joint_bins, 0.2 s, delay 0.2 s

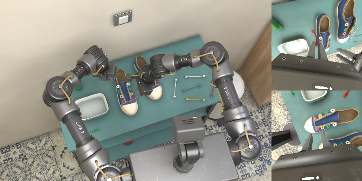R joints 100 3 -118 92 -44 9 90, 508 42 939, -1 31 -95, 100 3 0, 29. L joints 100 23 -112 84 -61 16 135, 595 160 975, 2 -22 -98, -32 -93 20, 11. Torso joints 777. Base. Camera -175 261 2674, 37 -11 -92, -23 -97 3

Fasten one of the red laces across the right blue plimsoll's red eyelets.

128 128 128 128 128 128 128 67 128 139 131 146 141 126 96 0 129 128 128 128
